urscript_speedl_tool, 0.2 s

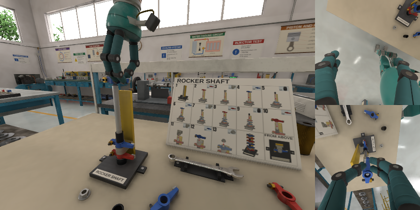R -87 9 305, -14 99 1, -44 -6 -90, 5, tips 0 -11 145, 12 10 146, -12 12 146. L -366 -60 102, -1 100 0, 100 1 7, 126, tips 0 75 145, 12 -74 147, -12 -74 147. Base. Head 5 15. Camera 284, 0 26 97, 100 0 0

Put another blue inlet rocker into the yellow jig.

speedl(in_tool([0.004, -0.002, 0.024, 0.00, 0.00, 0.00]), a=5) # right
rq_move(255) # right
set_thumb([0.000, 0.000, 0.000]) # right
set_index([0.000, 0.000, 0.000]) # right
set_middle([0.000, 0.000, 0.000]) # right
speedl(in_tool([0.000, 0.000, 0.000, 0.00, 0.00, 0.00]), a=5) # left
rq_move(0) # left
set_thumb([0.000, 0.000, 0.000]) # left
set_index([0.000, 0.000, 0.000]) # left
set_middle([0.000, 0.000, 0.000]) # left
set_base([0.000, 0.000, 0.00])
set_head([0.00, 0.00])
